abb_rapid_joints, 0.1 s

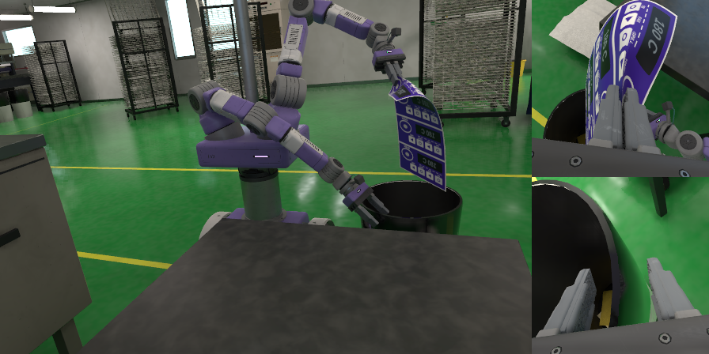R joints -58 115 28 52 36 -20 122, 178 504 487, 17 72 -67, 88 -42 -24, 55. L joints 33 -37 -63 120 27 46 85, 27 552 911, 69 36 -63, 46 -89 0, 7. Torso joints 19. Camera 1396 664 1080, -86 -39 -33, -37 92 -11
T_ROB_R: MoveAbsJ [-57.7,114.7,28.2,52.0,35.6,-19.5,122.1], vmax, fine, tool0;
T_ROB_R: g_MoveTo 55.5;
T_ROB_L: MoveAbsJ [32.7,-36.9,-62.6,120.1,26.8,46.2,85.1], vmax, fine, tool0;
T_ROB_L: g_MoveTo 6.5;
Set_torso [18.5];

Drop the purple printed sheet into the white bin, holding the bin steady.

T_ROB_L: MoveAbsJ [34.2,-39.4,-66.4,121.4,25.2,46.8,82.2], vmax, fine, tool0;
T_ROB_L: g_MoveTo 6.3;
